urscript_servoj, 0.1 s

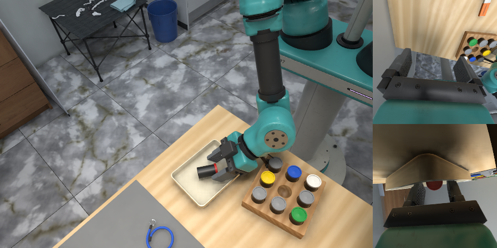R joints -17 56 114 -104 57 -29, 673 -77 32, 53 -47 -70, 66 75 0, 49. L joints -3 35 84 -23 63 13, 682 321 230, 0 0 -100, 0 -100 0, 94. Camera 978 128 716, -43 -42 -80, -63 77 -7
servoj([-0.3050, 0.9789, 1.9822, -1.8233, 0.9980, -0.5035]) # right
rq_move(123) # right
servoj([-0.0492, 0.6159, 1.4686, -0.3928, 1.1072, 0.2354]) # left
rq_move(0) # left

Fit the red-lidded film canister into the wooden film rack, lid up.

servoj([-0.3007, 0.9843, 1.9786, -1.8295, 0.9972, -0.5008]) # right
